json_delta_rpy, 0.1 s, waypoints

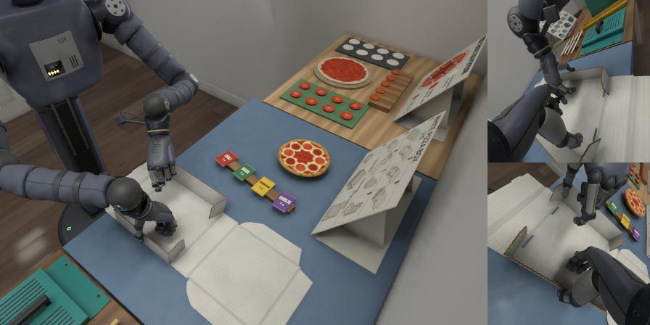R 621 -116 26, 1 -32 -95, -4 95 -32, 45, tips 15 17 124, 21 77 125, 4 77 125, -13 78 122, -27 80 109. L 531 0 70, 13 -5 -99, -73 67 -13, 44, tips 15 -4 123, 15 -82 116, 6 -43 74, -10 -40 67, -22 -39 60. Base. Camera 1118 -333 821, -44 54 -72, 75 66 3

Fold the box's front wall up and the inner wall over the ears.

{"right": {"position": {"x": 0.1, "y": -1.1, "z": -11.2}, "rotation": {"roll": -1.0, "pitch": 0.2, "yaw": 0.1}, "grip": 0.48, "thumb": {"thumb_x": 0.4, "thumb_y": 4.7, "thumb_z": 1.1}, "index": {"index_x": 0.2, "index_y": 11.6, "index_z": 0.6}, "middle": {"middle_x": -0.3, "middle_y": 0.6, "middle_z": 0.5}, "ring": {"ring_x": 0.0, "ring_y": 0.2, "ring_z": 0.0}, "little": {"little_x": 0.1, "little_y": -0.1, "little_z": 0.9}}, "left": {"position": {"x": -24.4, "y": -10.8, "z": -9.6}, "rotation": {"roll": -1.6, "pitch": -1.9, "yaw": 5.9}, "grip": 0.38, "thumb": {"thumb_x": 0.0, "thumb_y": -7.3, "thumb_z": -10.1}, "index": {"index_x": 0.4, "index_y": 2.5, "index_z": -5.8}, "middle": {"middle_x": 0.1, "middle_y": 0.4, "middle_z": 0.8}, "ring": {"ring_x": 0.0, "ring_y": -0.1, "ring_z": -0.2}, "little": {"little_x": 0.4, "little_y": 0.4, "little_z": 1.6}}, "base": {"forward": -0.1, "left": 0.0, "turn_left": 0.0}}
